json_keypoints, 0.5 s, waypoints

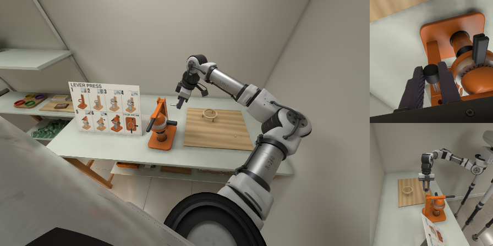R 682 286 215, -10 32 -94, -96 -29 1, 20. Camera 241 36 622, 61 30 -73, 45 -89 0
{"arm": {"points": [694.3, 247.8, 327.7, 701.4, 292.0, 214.6, 662.9, 280.4, 214.8]}}

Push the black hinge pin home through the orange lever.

{"arm": {"points": [686.4, 265.8, 334.2, 685.7, 307.9, 221.4, 666.5, 302.2, 221.1]}}
